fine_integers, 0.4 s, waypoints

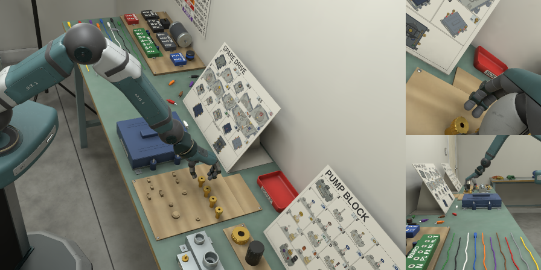R 609 256 57, 3 1 -100, 92 40 3, 34, tips 15 22 124, 24 72 125, 6 71 126. Base. Camera 782 -706 1109, -15 73 -67, 94 30 12
60878,25569,5670,17173,26138,386,3417,1497,2221,12424,2413,7153,12544,635,7122,12560,0,0,0

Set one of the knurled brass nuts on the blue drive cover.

60910,25599,4037,17176,26111,385,3431,1514,2269,12457,2382,7153,12568,632,7065,12492,2,0,7
